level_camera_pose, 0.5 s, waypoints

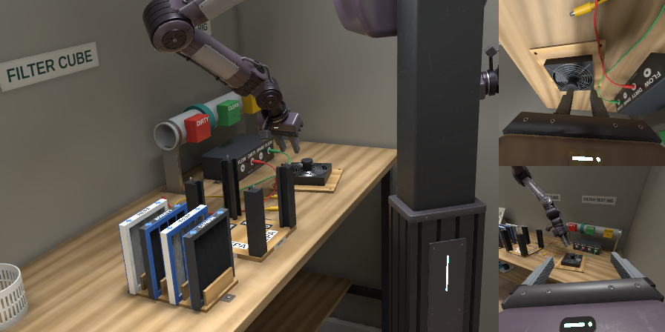R 475 380 1623, -98 7 16, 15 -17 97, 110. L 73 511 1602, 25 86 45, -87 -1 50, 32. Base. Camera 1425, -2 33 94, 100 8 0
R619595656402507516515483597110 L518628651525586545413499550032 B500500500

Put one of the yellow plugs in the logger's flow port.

L515630636547586518464500593032
